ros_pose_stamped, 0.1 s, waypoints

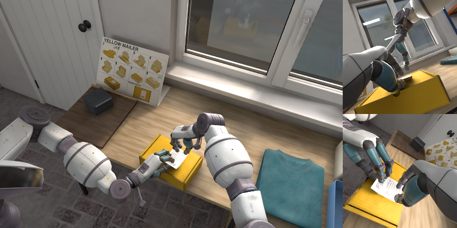R 758 -165 879, -2 -7 -100, 14 99 -7, 19, tips 21 38 154, 30 78 155, 5 78 155. L 674 -139 864, 72 -34 -61, -63 8 -78, 13, tips 22 -41 153, 30 -74 155, 6 -75 155. Base. Camera 101 -394 1895, 61 27 -75, 43 -90 3
right_pose: {position: {x: 0.7584, y: -0.1649, z: 0.8788}, orientation: {x: -0.071, y: -0.997, z: 0.037, w: 0.006}}
right_gripper: {position: 0.0189}
right_thumb: {thumb_x: 0.0212, thumb_y: 0.0383, thumb_z: 0.1536}
right_index: {index_x: 0.0300, index_y: 0.0776, index_z: 0.1551}
right_middle: {middle_x: 0.0054, middle_y: 0.0776, middle_z: 0.1549}
left_pose: {position: {x: 0.6745, y: -0.1387, z: 0.8638}, orientation: {x: -0.553, y: 0.706, z: -0.395, w: 0.198}}
left_gripper: {position: 0.0132}
left_thumb: {thumb_x: 0.0216, thumb_y: -0.0407, thumb_z: 0.1535}
left_index: {index_x: 0.0296, index_y: -0.0740, index_z: 0.1547}
left_middle: {middle_x: 0.0059, middle_y: -0.0746, middle_z: 0.1547}
base: {forward: 0.0000, left: 0.0000, turn_left: 0.000}

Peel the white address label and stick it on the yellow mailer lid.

right_pose: {position: {x: 0.7597, y: -0.1499, z: 0.8490}, orientation: {x: -0.071, y: -0.997, z: 0.037, w: 0.002}}
right_gripper: {position: 0.0191}
right_thumb: {thumb_x: 0.0210, thumb_y: 0.0377, thumb_z: 0.1536}
right_middle: {middle_x: 0.0061, middle_y: 0.0784, middle_z: 0.1550}
left_pose: {position: {x: 0.6745, y: -0.1388, z: 0.8641}, orientation: {x: -0.553, y: 0.707, z: -0.395, w: 0.197}}
left_gripper: {position: 0.0124}
left_thumb: {thumb_x: 0.0213, thumb_y: -0.0419, thumb_z: 0.1529}
left_index: {index_x: 0.0296, index_y: -0.0741, index_z: 0.1547}
left_middle: {middle_x: 0.0059, middle_y: -0.0742, middle_z: 0.1547}
base: {forward: -0.0001, left: -0.0001, turn_left: -0.001}
